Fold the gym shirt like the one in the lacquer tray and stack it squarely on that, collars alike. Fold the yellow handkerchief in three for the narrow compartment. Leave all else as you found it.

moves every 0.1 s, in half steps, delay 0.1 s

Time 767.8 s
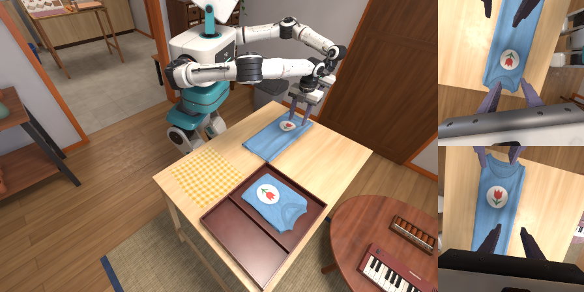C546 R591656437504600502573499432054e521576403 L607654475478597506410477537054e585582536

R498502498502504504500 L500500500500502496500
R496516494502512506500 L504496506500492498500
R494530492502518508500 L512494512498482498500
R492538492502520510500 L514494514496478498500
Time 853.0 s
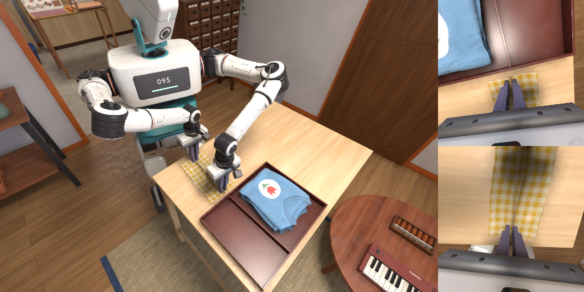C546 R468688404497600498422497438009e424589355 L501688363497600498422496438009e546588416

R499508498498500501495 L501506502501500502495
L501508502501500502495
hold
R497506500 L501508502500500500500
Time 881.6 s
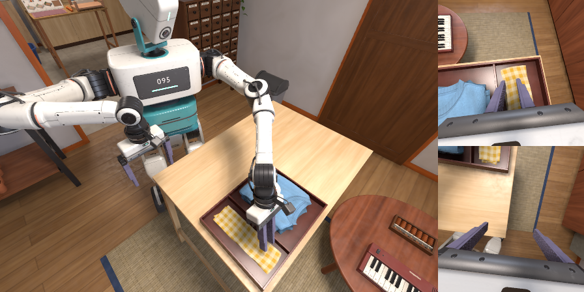C546 R439649356501600501427501432128e364577346 L538678306513592462428483433030e532597404

R490500500 L495470509
R489500499 L493470511
R490500500 L491472510
R493500501 L489472512
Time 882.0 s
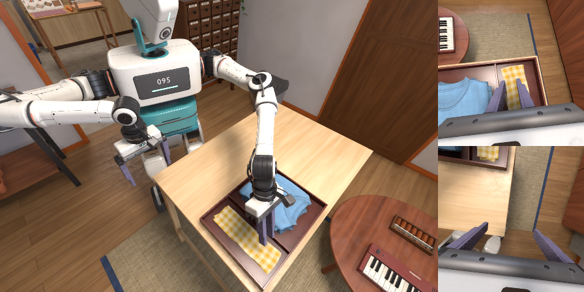C546 R437649356501600501427501432128e362577346 L536671308513592462428483433030e535592406

R494500499 L489472512
L487474513
L492484509
hold
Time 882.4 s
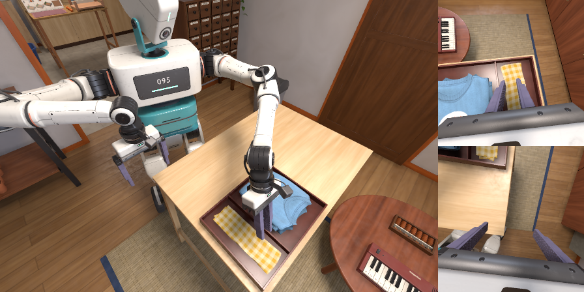C546 R436649356501600501427501432128e361577347 L534666310513591462428483433030e537587408

hold
hold
L504492507500498500470
L511482517
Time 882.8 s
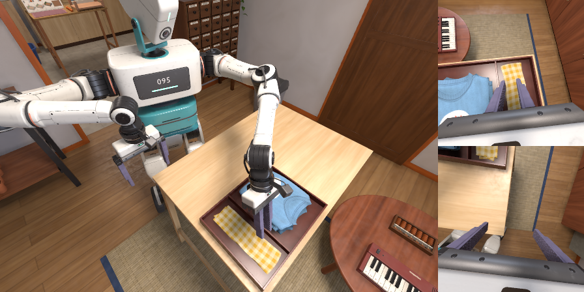C546 R436649356501600501427501432128e361577347 L534665311513592462428483433030e537587409

L518480522
L519484523
L520488525499500498500
L526490528
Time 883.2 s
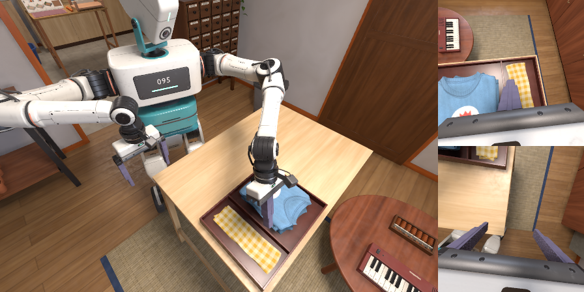C546 R436649356501600501427501432128e361577347 L538662316514591462428483433000e542583414

L531492531504500499500
L537496535510500500500
L542498538510500500500
L547498544510500500500
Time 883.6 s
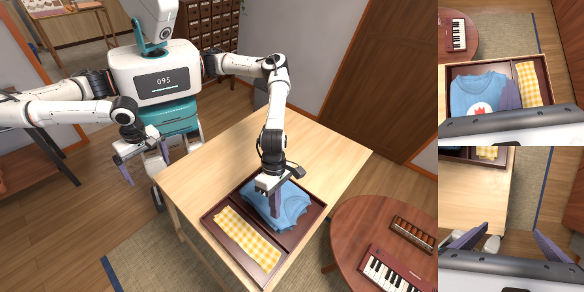C546 R436649356501600501427501432128e361577347 L546660323515593466428486432000e547582419

L553498552510500500500
L556498552510500500500
L556498555512500498500
L555498553512500498500e518494532
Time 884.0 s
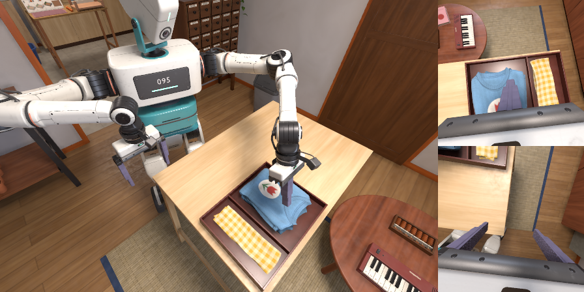C546 R436649356501600501427501432128e361577347 L558660335516595473428492431000e553581427

L555498551509502498500e518494532
L554500549509502498500e517496530
L547500547510500500500
L542500541510500500500
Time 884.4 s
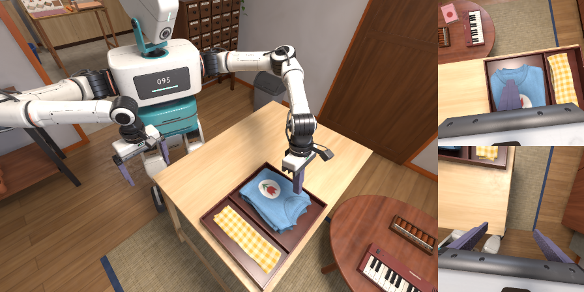C546 R436649356501600501427501432128e361577347 L570660346516597480427498432000e557581434

L541504536510500497500
L540508532509500498500
L538514531509498498500
L537520529509498498500
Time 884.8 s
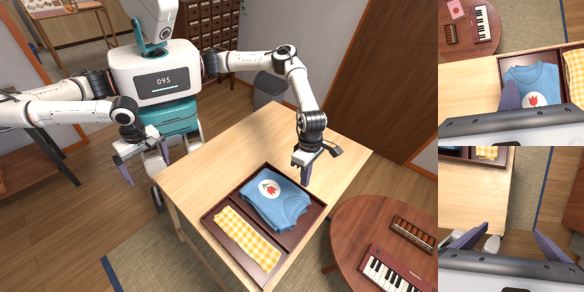C546 R436649356501600501427501432128e361577347 L579661354517598486427503431000e558582436

L533524524509500498500
L529526520509500498500
L524526514507500496500
L518526509506500498500
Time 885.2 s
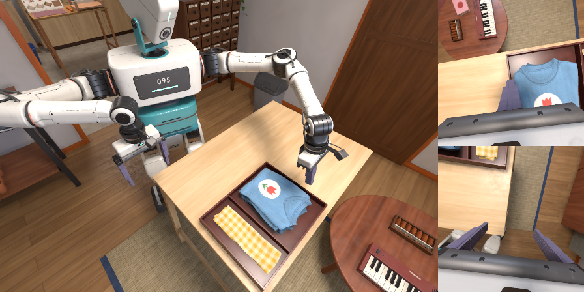C546 R436649356501600501427501432128e361577347 L585666358519598492428508431000e559584436

L509526505504500499500
L506524501
L504524499
L503522500
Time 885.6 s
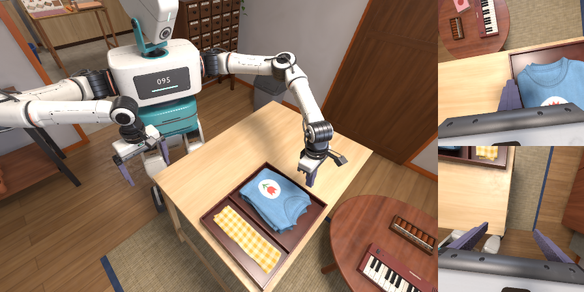C546 R436649356501600501427501432128e361577347 L587672359519598495428510432000e558588434

L501514502
L500506500
hold
hold
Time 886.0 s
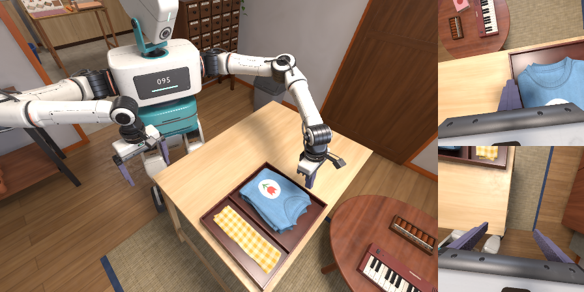C546 R436649356501600501427501432128e361577347 L587674359519598494428510432000e558589433

hold
L498504501
L497508503
L498510504
L498510504
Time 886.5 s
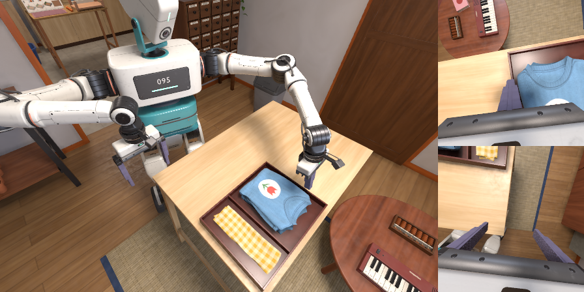C546 R436649356501600501427501432128e361577347 L587676359519598494428510432000e558589434

L497510503
L497508503
L497506500
hold
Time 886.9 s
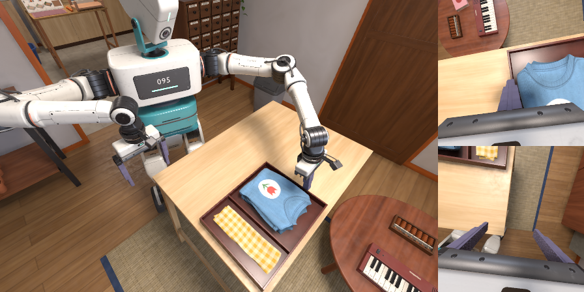C546 R436649356501600501427501432128e361577347 L586678360519598494428511432000e559590434

L496500495
L493500495
L493502495
L492502494
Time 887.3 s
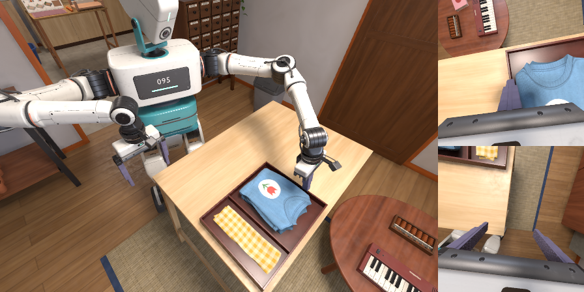C546 R436649356501600501427501432128e361577347 L585678359519598494428510432000e558590433

L491500492
L491500492
L494500492500502500500
L495500494
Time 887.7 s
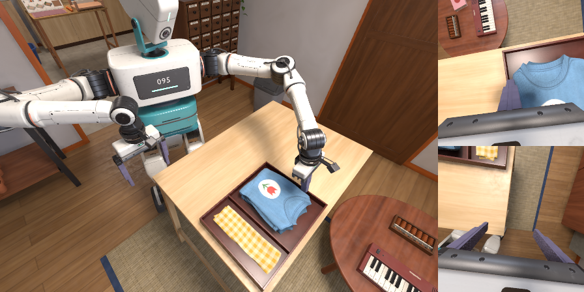C546 R436649356501600501427501432128e361577347 L583678357519598494427510432000e557590432

L493502495
L493502495
L495502494
L496504495
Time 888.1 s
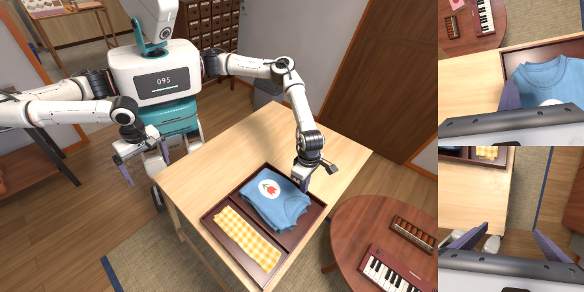C546 R436649356501600501427501432128e361577347 L582678356519598494427511432000e557590431

L496506495
L495504494
L495502494
L493502495
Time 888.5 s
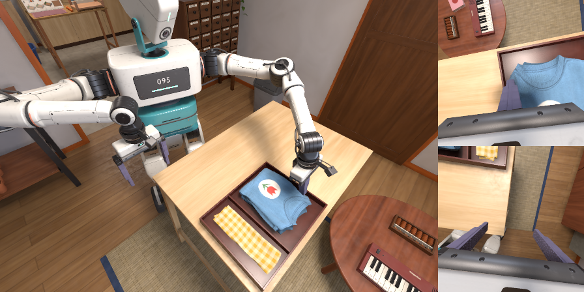C546 R436649356501600501427501432128e361577347 L581679355519598494427511432000e556591429

L493502495
L492502494
L495502494
L496502495
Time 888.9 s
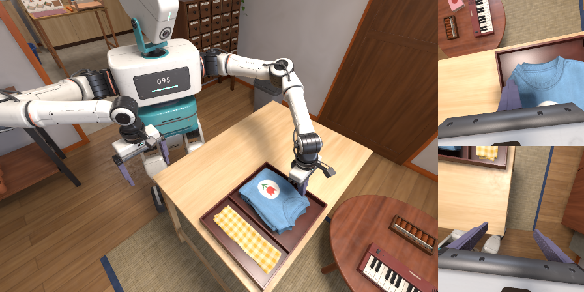C546 R436649356501600501427501432128e361577347 L580679354520598494427511432000e556591428

hold
L496502498
hold
L499502498
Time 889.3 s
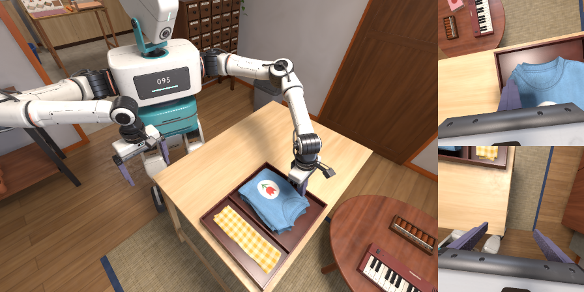C546 R436649356501600501427501432128e361577347 L579679353520598494427511432000e556591428

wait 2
L500500500
L500496500
L501490502
L503486503
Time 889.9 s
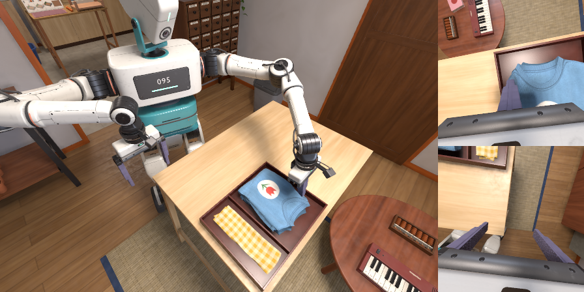C546 R436649356501600501427501432128e361577347 L579678353519598494427510432000e556590428

L504484505
L505482506e501484507
L506478508
L505474509
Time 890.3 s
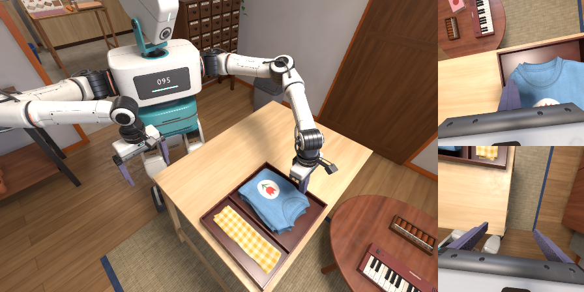C546 R436649356501600501427501432128e361577347 L580674355519598494427510432000e556587430

L505474512
L505474509
L502474509
L498474510
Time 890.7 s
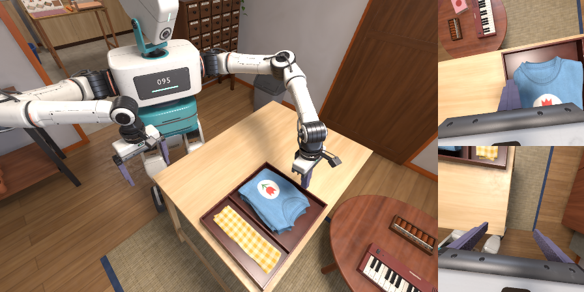C546 R436649356501600501427501432128e361577347 L581669357519598494427510432000e557585432

L495474512
L492474515
L488474517
L487474519
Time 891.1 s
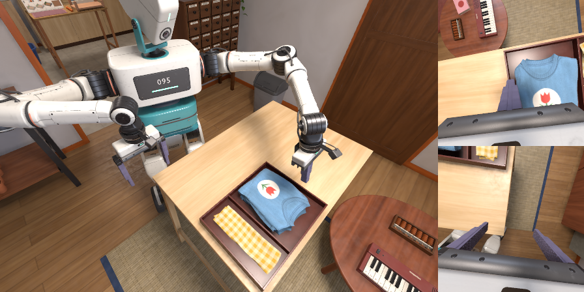C546 R436649356501600501427501432128e361577347 L579662360520598494427510432000e559581437

L485474520
L485476520
L489486512
hold
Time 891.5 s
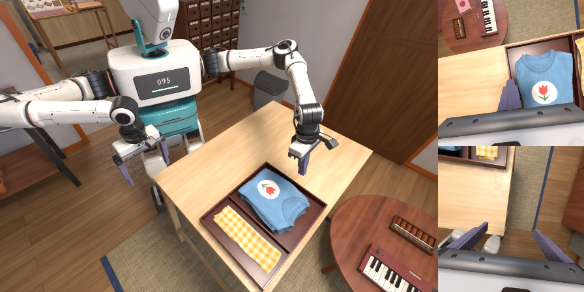C546 R436649356501600501427501432128e361577347 L576657364520598494427510432000e560578442

L500500500
hold
L497498503500500500540
L487490521500498503540
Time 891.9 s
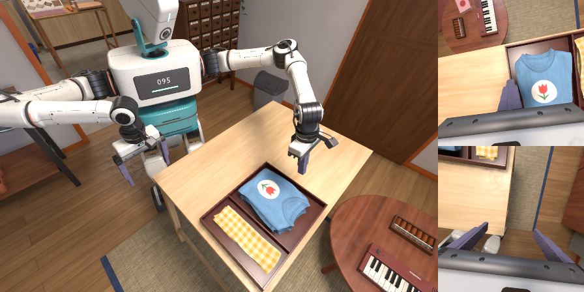C546 R436649356501600501427501432128e361577347 L576657364519598494427510432000e560578442

L478480542499498506540
L474476550499500508540
L473478551499500508540
L470480551501500507540e509492552
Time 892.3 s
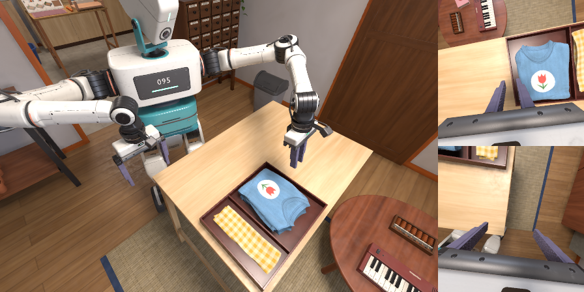C546 R436649356501600501427501432128e361577347 L571653373515599494427507432040e562577450

L468480552502500509540
L468482552502500509540
L468486552501500507540
L468486552499498508500
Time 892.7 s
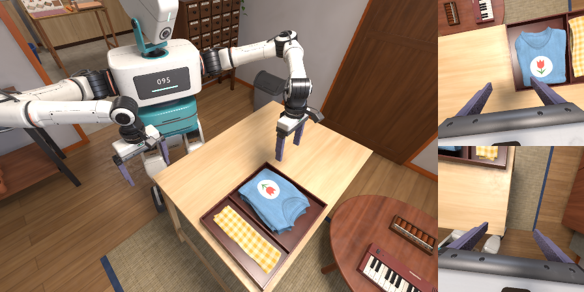C546 R436649356501600501427501432128e361577347 L564649386510599493427502432127e564577465

L467488554501498507500
L467492554502500506500
L467492554504500505500
L465492555504500505500
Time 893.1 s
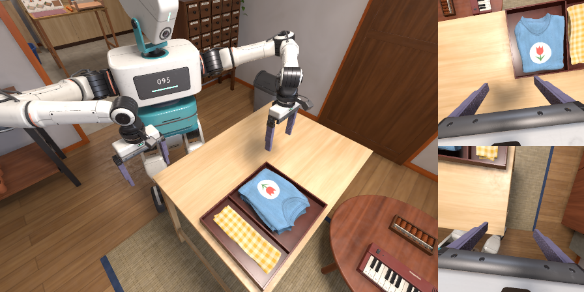C546 R436649356501600501427501432128e361577347 L556646398505600494427500431128e565581476

L464492556505500503500e498512538
L464494556505500503500e497512537
L462494555
L461494556503500503500
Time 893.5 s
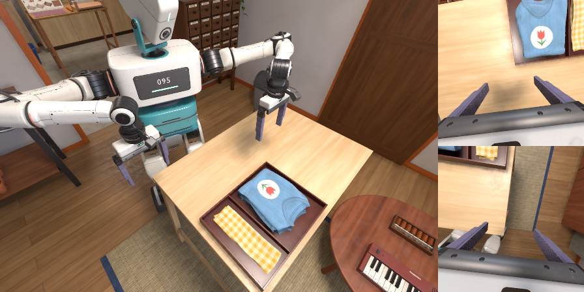C546 R436649356501600501427501432128e361577347 L548645410504600496427500431128e565586485

L462496558504500505500
L460498559505500503500
L459496557505500503500
L459496557
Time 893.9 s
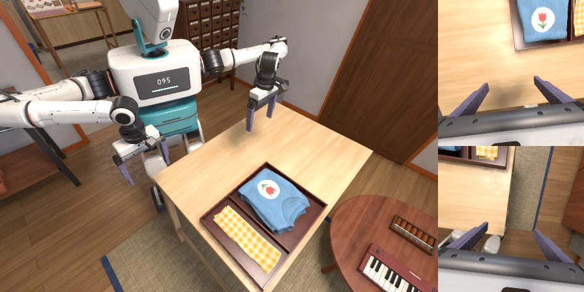C546 R436649356501600501427501432128e361577347 L539644423502600498428500431128e564592493

L462500555504500505500
L477500535
hold
hold
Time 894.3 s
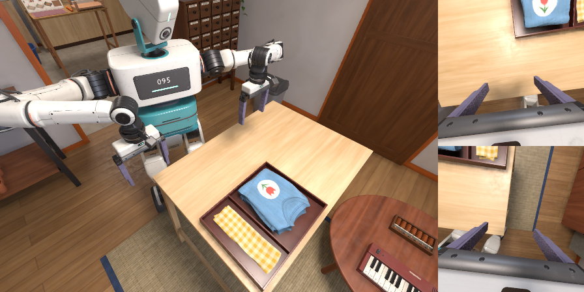C546 R436649356501600501427501432128e361577347 L534643430500600499428499431128e562597497

hold
hold
hold
hold
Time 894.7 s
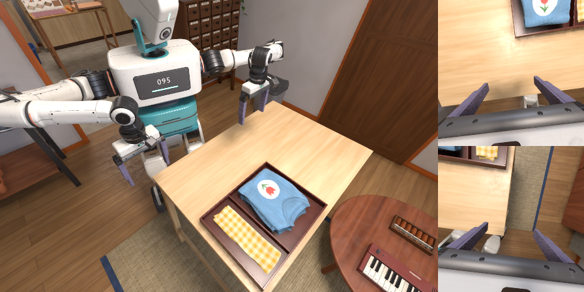C546 R436649356501600501427501432128e361577347 L534643430500600500428500431128e562597497

hold
hold
hold
hold
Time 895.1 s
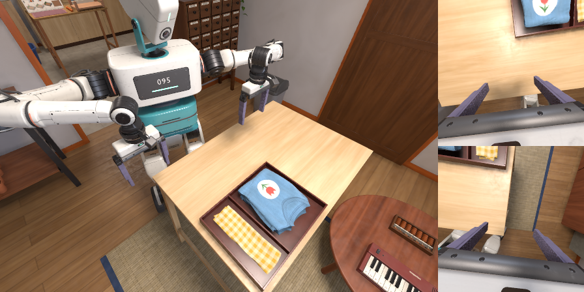C546 R436649356501600501427501432128e361577347 L534643430500600500428500431128e562597497

hold
hold
hold
hold
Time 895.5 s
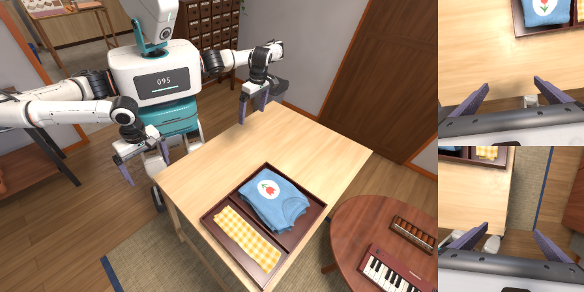C546 R436649356501600501427501432128e361577347 L534643430500600500428500431128e562597497

done
